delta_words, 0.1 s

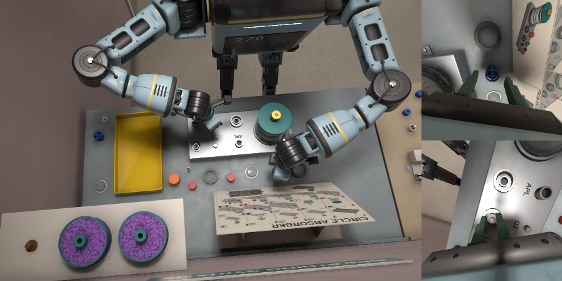R -17 1061 416, 21 97 13, 56 -1 -83, 19. L 210 1083 243, 1 100 1, -27 1 -96, 57. Base. Camera 1133, -2 95 31, 100 2 0

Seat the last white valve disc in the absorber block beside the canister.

R up 5 L down 2 tipaway 0 close 3 B500500500
